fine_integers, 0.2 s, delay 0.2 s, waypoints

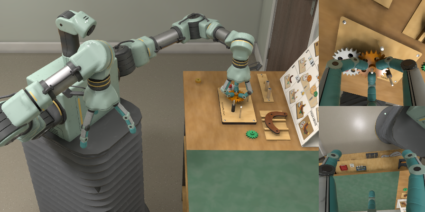R 333 -189 311, 0 0 -100, 0 100 0, 142, tips 0 -82 147, 71 41 147, -71 41 147. L 414 478 45, 0 0 -100, 100 -2 0, 19, tips 0 18 131, 15 -9 130, -15 -9 130. Base. Camera 1038 -872 1163, -47 63 -63, 81 59 -1
33314,-18869,31119,-2,-31388,3,14210,0,-8181,14669,7069,4080,14675,-7069,4079,14675,41367,47846,4518,22438,21972,-43,1944,0,1816,13077,1527,-898,13006,-1487,-881,13014,0,0,0

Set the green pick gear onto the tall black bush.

33284,-18866,31134,-2,-31401,-15,14210,0,-8180,14669,7067,4080,14675,-7068,4078,14675,42990,46398,9106,22438,21969,-36,2794,0,2135,13253,1831,-1076,13198,-1891,-1091,13207,-9,17,4
